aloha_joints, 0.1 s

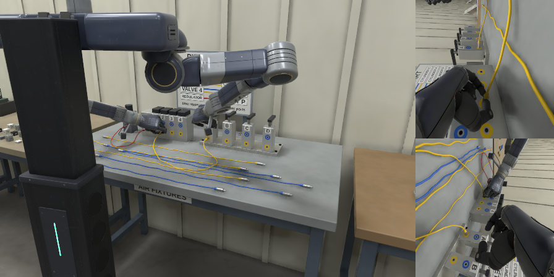R joints 76 92 -124 116 -15 -8 32, 479 -223 995, 75 -13 -64, 17 98 1, 12, tips 17 28 107, 17 66 108, 7 43 74, -10 40 66, -21 39 59. L joints 30 60 -96 49 -25 33 27, 657 56 887, 72 -29 -63, 20 96 -21, 2, tips 18 -34 107, 19 -57 108, 6 -45 63, -10 -43 56, -22 -42 51. Torso joints 647. Base. Camera -701 -522 1366, 92 23 -33, 24 -97 0
[0.524, 1.047, -1.679, 0.854, -0.440, 0.575, 0.470, 0.02, 0.018, -0.034, 0.107, 0.019, -0.057, 0.108, 0.006, -0.045, 0.063, -0.010, -0.043, 0.056, -0.022, -0.042, 0.051, 1.320, 1.608, -2.161, 2.028, -0.257, -0.139, 0.561, 0.12, 0.017, 0.028, 0.107, 0.017, 0.066, 0.108, 0.007, 0.043, 0.074, -0.010, 0.040, 0.066, -0.021, 0.039, 0.059, 0.647, 0.000, 0.000, 0.000]

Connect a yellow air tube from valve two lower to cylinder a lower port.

[0.496, 1.050, -1.662, 0.810, -0.432, 0.592, 0.464, 0.00, 0.020, -0.053, 0.095, 0.022, -0.039, 0.096, 0.006, -0.045, 0.063, -0.010, -0.044, 0.056, -0.022, -0.042, 0.051, 1.315, 1.607, -2.161, 2.022, -0.256, -0.136, 0.563, 0.12, 0.017, 0.028, 0.107, 0.017, 0.067, 0.108, 0.007, 0.043, 0.074, -0.010, 0.040, 0.066, -0.021, 0.039, 0.060, 0.647, 0.000, 0.000, 0.000]
